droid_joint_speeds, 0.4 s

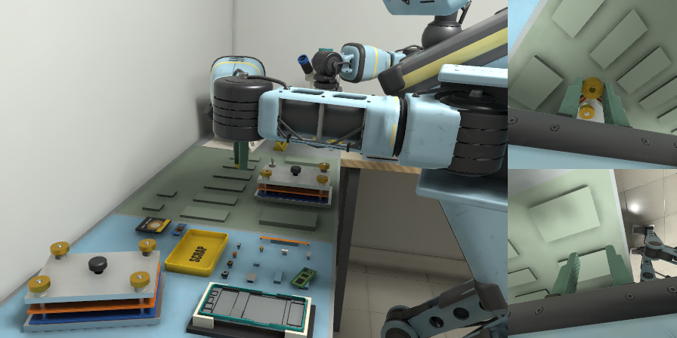R joints 129 71 -95 118 -87 91 128, 443 -355 884, 0 0 -100, -99 -14 0, 38. L joints 122 11 -89 80 -89 91 113, 544 8 873, -1 0 -100, 70 -72 0, 28. Torso joints 341. Base. Camera 113 894 1221, 38 -86 -35, -91 -42 3

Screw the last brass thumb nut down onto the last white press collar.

[0.00, 0.00, 0.00, 0.00, 0.00, 0.00, 0.00, 0.65, 0.08, -0.54, -0.03, -0.48, 0.08, 0.00, 1.57, 0.81, 0.000, 0.000, 0.000, 0.000]
